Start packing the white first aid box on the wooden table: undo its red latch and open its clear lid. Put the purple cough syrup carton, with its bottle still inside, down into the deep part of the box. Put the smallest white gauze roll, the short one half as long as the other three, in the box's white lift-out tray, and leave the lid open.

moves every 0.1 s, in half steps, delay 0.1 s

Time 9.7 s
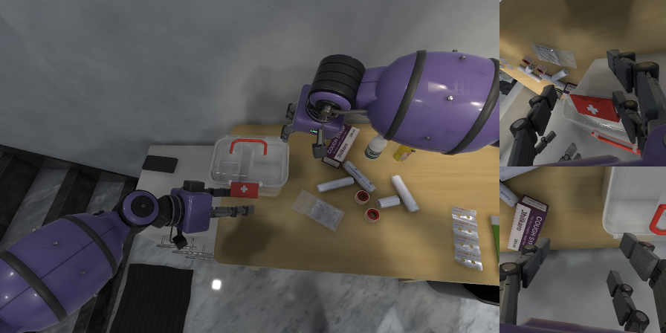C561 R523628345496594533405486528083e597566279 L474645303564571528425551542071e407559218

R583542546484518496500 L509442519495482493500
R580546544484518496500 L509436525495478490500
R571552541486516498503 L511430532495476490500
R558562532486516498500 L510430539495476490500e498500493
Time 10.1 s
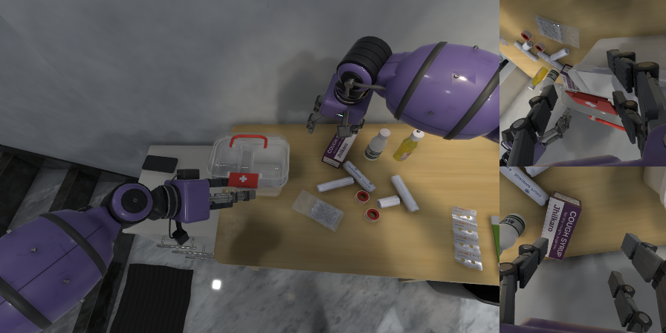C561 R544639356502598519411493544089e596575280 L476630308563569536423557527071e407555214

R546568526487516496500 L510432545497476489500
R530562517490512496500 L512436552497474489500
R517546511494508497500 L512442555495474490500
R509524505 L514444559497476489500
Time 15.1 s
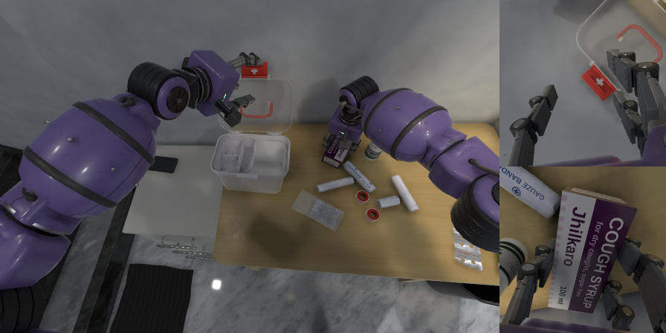C561 R554673361506599508417500555059e580595279 L486597362546556569445579473071e417566246

hold
hold
hold
R500476500500506500500 L481508488499502504500
R499452499500514500500 L461516475498506509500
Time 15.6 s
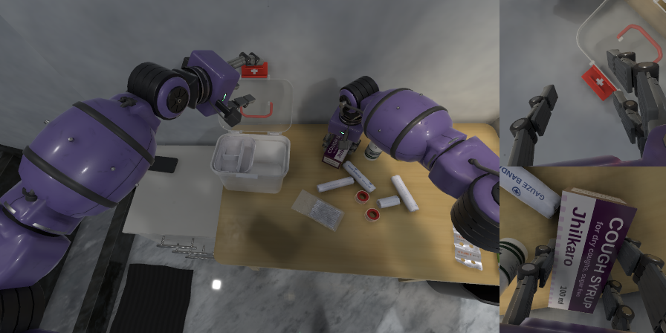C561 R554673361506599508417501556059e580594279 L486597362546556569445579473071e417566245

R492436488501524501500 L442524460498508514500
R483438471501530501500 L430532449496510519500
R477462454500534500500 L424534446495512520500
R469488442497534500500 L423534448495514520500
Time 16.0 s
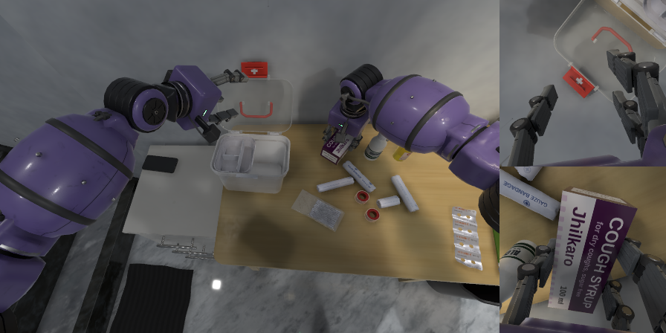C561 R551661357507599509429499571059e590586280 L472603353544563565434571475071e411563234

R466502436497534500500 L424536449495514520500
R465500438499536501500 L426540451495512520500
R463500436499536501500 L427546452494512521500
R465502435499536501500 L429550453494514521500
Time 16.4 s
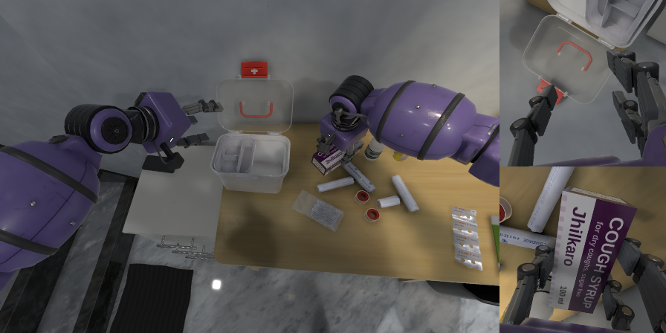C561 R544661344509599506451499587059e596584280 L456611342539571559422559480071e408560224

R463502436499536501500 L430556457494514521500
R465502438497536500500 L433562460495512523500
R463500436497536500500 L438566461495512523500
R465500435500534500500 L439568463495514523500
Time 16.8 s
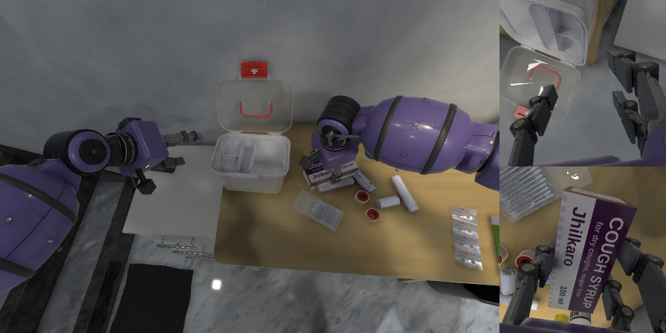C561 R536661330510599503477500597059e597583280 L441624333532579552412545487071e407558219

R465500438500534500500 L441570464495514523500
R465502438497536500500 L443568464495512520500
R463502436497536500500 L451556471495510517500
R465502438500536500500 L464542477496506513500
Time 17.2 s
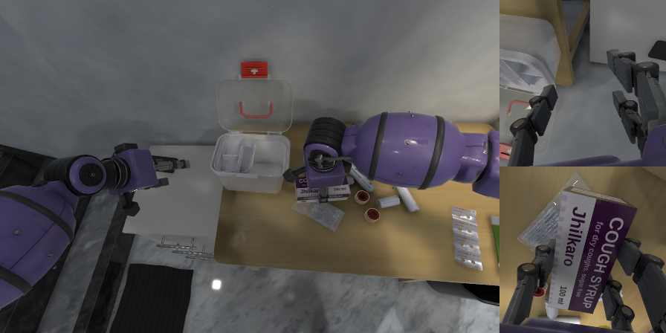C561 R528662316511599500504500600059e596584280 L428639325525585547405530496071e407557217

R465500438500536500500 L481522488498504509500
R466500436499536501500
R463500436499534501500
R465504438499534501500 L501500501
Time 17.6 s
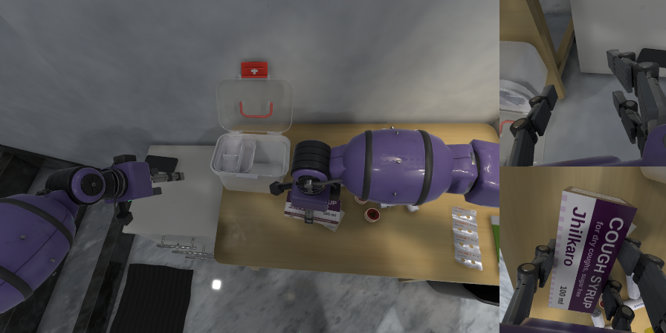C561 R520662302510599497531499595059e593584280 L424643323522587545403525498071e407558217

R469512445500534500500
R474524454500532500500 L500500500
R485536472500524500500
R495542490499516501500
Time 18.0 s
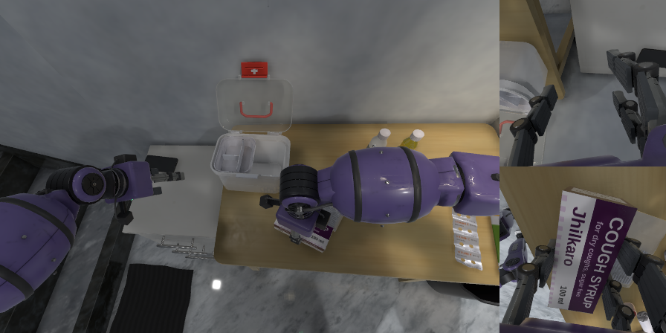C561 R514666290509599495553499585059e590588280 L424643323521587545403525498071e407558217

R499538499499510501500
R501528501500508500500
hold
R500502500
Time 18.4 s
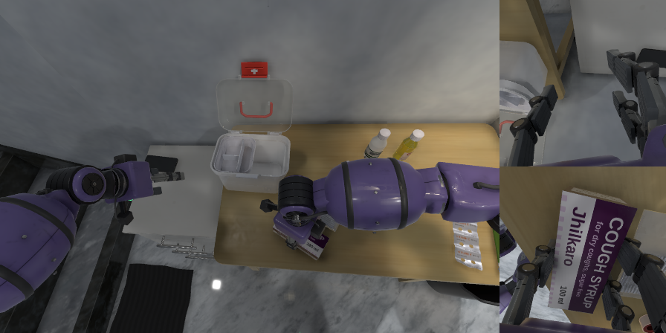C561 R514673290509599494560500580059e589592280 L424643323521587545403525498071e407558217

hold
hold
R500500500500500500519
hold
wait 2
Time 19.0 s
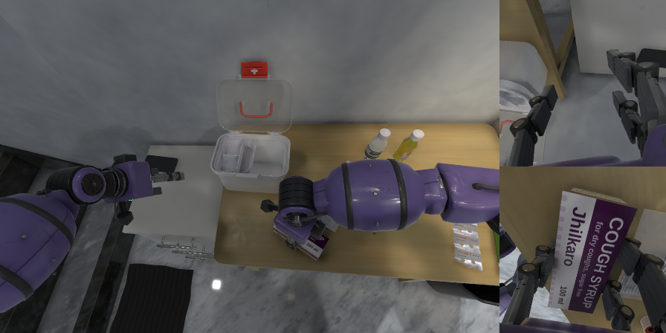C561 R514673290508599494560500580064e589592280 L424643323521587545403525498071e407558217

hold
hold
R501500499
R504500496505500507500
R510500493511500515500
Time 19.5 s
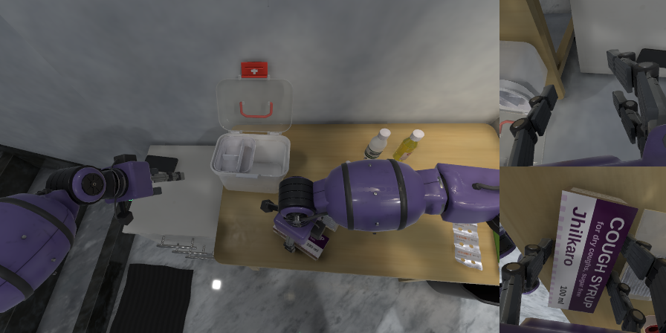C561 R514673290508600495559500580078e591592280 L424643323521587545403525498071e407558217

R518502489515500522500
R522502485518500528500
R522500485521500530500
R521498484521500530500
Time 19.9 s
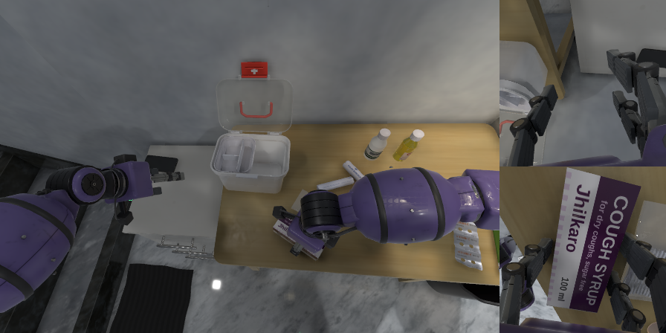C561 R518673287490599508559500580078e608593277 L424643323522587545403525498071e407558217

R521498484520500529500
R521498486520500529500
R521496486521500530500
R519494485520500529500
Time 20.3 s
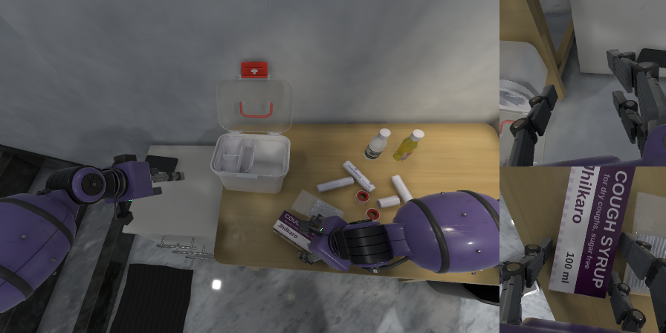C561 R522673284468592523559500580078e626599270 L424643323522587545403525498071e407558217

R516494485517500523500
R512496490513500518500
R507498495e522506485
hold
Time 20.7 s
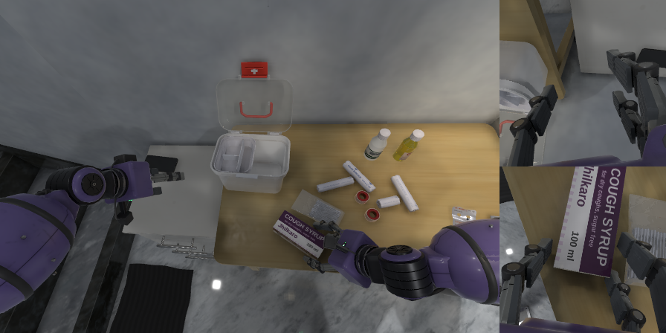C561 R525672281454582534559500580078e636603263 L424643323522587545403525498071e407558217

R499500501500500500500
R500502500500500500477
R500500500
hold
